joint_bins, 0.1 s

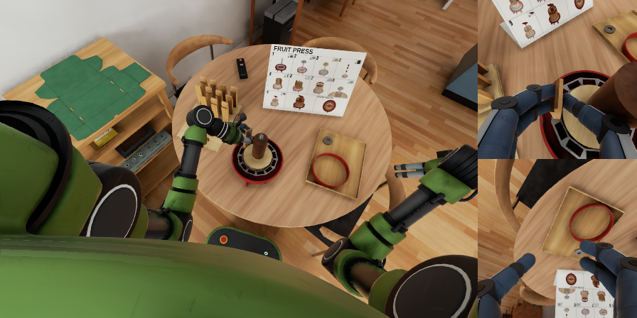R joints 30 7 125 -12 -90 -139, 491 -440 1000, 30 12 -95, -38 93 0, 55, tips 0 -36 145, 12 36 147, -12 35 147. L joints 5 -2 111 55 -100 45, 532 114 911, 60 -36 -71, -58 -81 -8, 5, tips 0 11 144, 12 -8 145, -12 -13 146. Torso joints 635. Base. Camera 91 17 1619, 41 12 -90, 29 -96 0

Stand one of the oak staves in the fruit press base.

128 128 128 128 128 128 111 128 128 128 128 128 128 128 128 128 128 128 127 128 129 127 0 128 128 128 128 128 128 128 128 128 128 128 128 128
